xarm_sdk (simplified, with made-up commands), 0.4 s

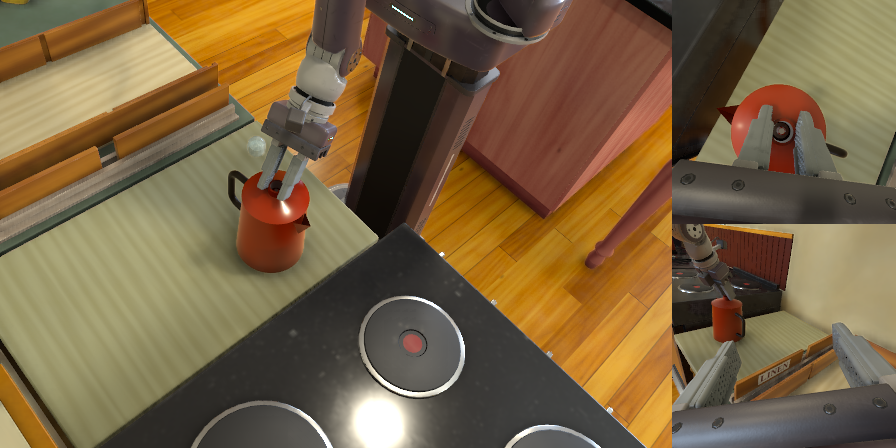R 233 -351 283, 71 70 -7, 68 -66 33, 94. L 413 99 177, 53 14 -84, 28 -96 1, 25. Base. Camera 835 505 930, -48 -32 -81, -71 69 15
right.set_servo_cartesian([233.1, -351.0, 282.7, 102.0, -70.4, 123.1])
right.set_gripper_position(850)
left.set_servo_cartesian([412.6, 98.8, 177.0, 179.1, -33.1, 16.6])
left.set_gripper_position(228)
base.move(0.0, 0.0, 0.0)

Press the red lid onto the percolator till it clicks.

right.set_servo_cartesian([232.7, -350.8, 282.8, 101.9, -70.3, 123.2])
left.set_servo_cartesian([410.8, 99.5, 175.9, 179.2, -32.8, 16.5])
left.set_gripper_position(391)
base.move(-0.1, 0.0, 0.0)
